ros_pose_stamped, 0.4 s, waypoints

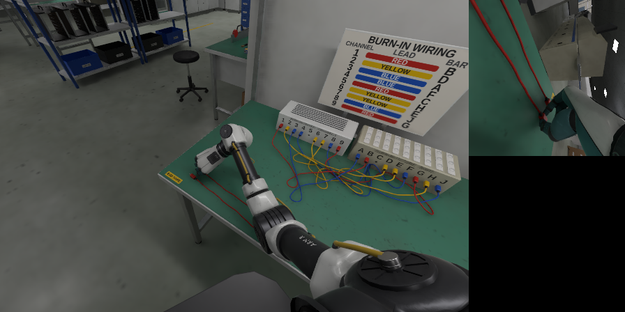R 584 -136 835, 55 25 -80, -42 91 0, 1, tips 15 35 123, 16 59 124, 7 44 64, -9 41 57, -21 40 52. Base. Head -25 44. Camera 88 -38 1435, 62 -30 -73, -42 -91 2
pose: {position: {x: 0.5836, y: -0.1358, z: 0.8348}, orientation: {x: -0.201, y: 0.926, z: 0.069, w: 0.312}}
gripper: {position: 0.0010}
thumb: {thumb_x: 0.0155, thumb_y: 0.0354, thumb_z: 0.1230}
index: {index_x: 0.0159, index_y: 0.0585, index_z: 0.1243}
middle: {middle_x: 0.0066, middle_y: 0.0442, middle_z: 0.0636}
ring: {ring_x: -0.0094, ring_y: 0.0407, ring_z: 0.0572}
little: {little_x: -0.0212, little_y: 0.0402, little_z: 0.0517}
base: {forward: 0.0000, left: 0.0000, turn_left: 0.000}
head: {pan: -0.437, tilt: 0.769}

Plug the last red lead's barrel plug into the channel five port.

pose: {position: {x: 0.5837, y: -0.1363, z: 0.8390}, orientation: {x: -0.199, y: 0.925, z: 0.069, w: 0.315}}
gripper: {position: 0.0000}
thumb: {thumb_x: 0.0170, thumb_y: 0.0519, thumb_z: 0.1175}
index: {index_x: 0.0184, index_y: 0.0420, index_z: 0.1177}
middle: {middle_x: 0.0066, middle_y: 0.0446, middle_z: 0.0631}
ring: {ring_x: -0.0100, ring_y: 0.0429, ring_z: 0.0559}
little: {little_x: -0.0212, little_y: 0.0411, little_z: 0.0509}
base: {forward: 0.0000, left: -0.0001, turn_left: 0.000}
head: {pan: -0.435, tilt: 0.769}
